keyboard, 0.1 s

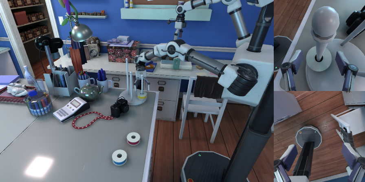R 326 362 1372, 0 100 0, 53 0 85, 96. L 31 605 992, 5 71 -71, -100 0 -8, 74. Camera 684, 0 53 85, 100 1 0

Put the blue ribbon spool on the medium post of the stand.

L> r23 w2
